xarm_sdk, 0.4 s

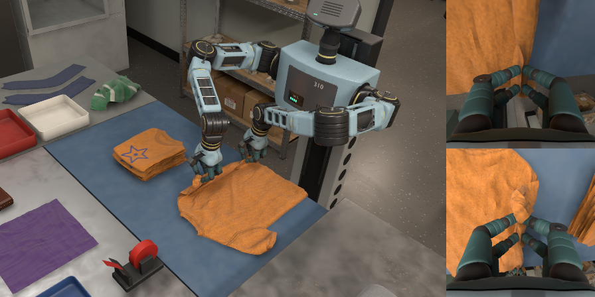R 506 -92 87, 0 -13 -99, 6 -99 13, 0, tips 19 -10 128, 19 6 127, -19 8 128, -19 -8 128. L 272 -98 37, 0 -20 -98, 0 -98 20, 0, tips 18 9 128, 19 -6 127, -19 -7 128, -19 8 128. Base. Camera 1254 651 994, -59 -53 -60, -70 71 7
right.set_servo_cartesian([505.6, -92.4, 86.6, 172.8, 0.3, 3.5])
right.set_gripper_position(0)
right.move_thumb(19.1, -10.1, 128.3)
right.move_index(18.6, 6.1, 127.2)
right.move_middle(-18.6, 7.9, 128.2)
right.move_ring(-18.6, -8.1, 128.1)
left.set_servo_cartesian([271.5, -98.3, 37.3, 168.4, 0.1, -0.2])
left.set_gripper_position(0)
left.move_thumb(18.4, 9.1, 128.3)
left.move_index(18.6, -6.4, 127.3)
left.move_middle(-18.6, -7.3, 127.6)
left.move_ring(-18.6, 8.4, 128.0)
base.move(0.0, 0.0, 0.0)

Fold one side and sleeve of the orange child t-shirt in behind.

right.set_servo_cartesian([505.5, -60.2, 77.3, 169.5, 0.5, 13.5])
right.move_thumb(18.8, 12.7, 115.3)
right.move_index(18.6, -24.9, 104.1)
right.move_middle(-18.6, -25.2, 103.9)
right.move_ring(-18.6, 24.6, 104.8)
left.set_servo_cartesian([271.1, -85.9, 36.9, 163.9, -0.1, -0.2])
left.move_thumb(18.4, -13.7, 115.0)
left.move_index(18.6, 24.0, 104.8)
left.move_middle(-18.6, 23.8, 105.0)
left.move_ring(-18.6, -24.7, 103.8)
base.move(0.2, -0.3, 0.0)
